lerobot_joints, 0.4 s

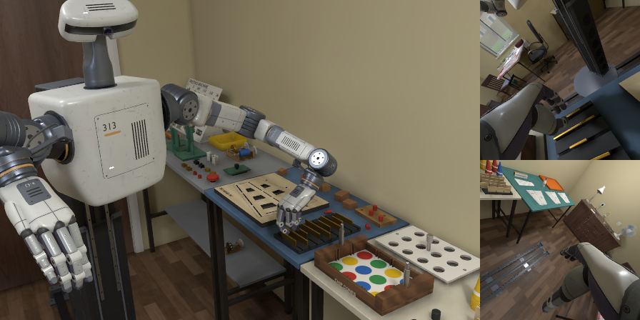R joints 35 80 -6 126 -103 89 -143, 444 -368 369, 0 0 -100, 100 0 0, 96, tips 15 -12 123, 21 106 124, 4 106 125, -13 107 122, -28 104 102. L joints -11 68 -4 98 106 -87 -105, 324 402 58, -2 -6 -100, 32 95 -6, 12, tips 15 -33 124, 24 -61 126, 6 -60 125, -10 -40 66, -21 -39 60. Torso joints 728. Base. Camera 1075 -665 751, -62 71 -34, 76 65 -5
{"right_j1.pos": 34.6, "right_j2.pos": 80.1, "right_j3.pos": -6.0, "right_j4.pos": 126.4, "right_j5.pos": -102.9, "right_j6.pos": 89.1, "right_j7.pos": -143.2, "right_grip.pos": 100, "right_thumb_x.pos": 14.9, "right_thumb_y.pos": -12.0, "right_thumb_z.pos": 123.1, "right_index_x.pos": 21.1, "right_index_y.pos": 105.6, "right_index_z.pos": 124.2, "right_middle_x.pos": 3.9, "right_middle_y.pos": 106.3, "right_middle_z.pos": 125.3, "right_ring_x.pos": -12.6, "right_ring_y.pos": 106.7, "right_ring_z.pos": 121.6, "right_little_x.pos": -28.1, "right_little_y.pos": 104.4, "right_little_z.pos": 102.2, "left_j1.pos": -11.0, "left_j2.pos": 68.4, "left_j3.pos": -4.4, "left_j4.pos": 98.2, "left_j5.pos": 106.2, "left_j6.pos": -86.8, "left_j7.pos": -104.6, "left_grip.pos": 13, "left_thumb_x.pos": 14.9, "left_thumb_y.pos": -33.1, "left_thumb_z.pos": 124.4, "left_index_x.pos": 23.7, "left_index_y.pos": -60.7, "left_index_z.pos": 125.6, "left_middle_x.pos": 6.0, "left_middle_y.pos": -60.2, "left_middle_z.pos": 124.9, "left_ring_x.pos": -9.8, "left_ring_y.pos": -40.2, "left_ring_z.pos": 65.9, "left_little_x.pos": -21.3, "left_little_y.pos": -39.2, "left_little_z.pos": 59.7, "t1.pos": 728.0, "forward.pos": 0.0, "left.pos": 0.0, "turn_left.pos": 0.0}

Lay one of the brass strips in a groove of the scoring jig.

{"right_j1.pos": 34.7, "right_j2.pos": 80.0, "right_j3.pos": -6.1, "right_j4.pos": 126.4, "right_j5.pos": -103.0, "right_j6.pos": 89.2, "right_j7.pos": -143.2, "right_grip.pos": 100, "right_thumb_x.pos": 14.9, "right_thumb_y.pos": -12.0, "right_thumb_z.pos": 123.1, "right_index_x.pos": 21.1, "right_index_y.pos": 105.6, "right_index_z.pos": 124.3, "right_middle_x.pos": 3.9, "right_middle_y.pos": 106.3, "right_middle_z.pos": 125.3, "right_ring_x.pos": -12.6, "right_ring_y.pos": 106.7, "right_ring_z.pos": 121.6, "right_little_x.pos": -28.1, "right_little_y.pos": 104.3, "right_little_z.pos": 102.2, "left_j1.pos": -10.2, "left_j2.pos": 67.8, "left_j3.pos": -5.3, "left_j4.pos": 97.6, "left_j5.pos": 105.6, "left_j6.pos": -87.0, "left_j7.pos": -104.8, "left_grip.pos": 13, "left_thumb_x.pos": 14.9, "left_thumb_y.pos": -32.9, "left_thumb_z.pos": 124.5, "left_index_x.pos": 24.1, "left_index_y.pos": -60.9, "left_index_z.pos": 125.0, "left_middle_x.pos": 6.0, "left_middle_y.pos": -60.4, "left_middle_z.pos": 125.0, "left_ring_x.pos": -9.9, "left_ring_y.pos": -39.5, "left_ring_z.pos": 65.8, "left_little_x.pos": -20.6, "left_little_y.pos": -39.2, "left_little_z.pos": 59.3, "t1.pos": 728.0, "forward.pos": 0.0, "left.pos": 0.0, "turn_left.pos": 0.0}
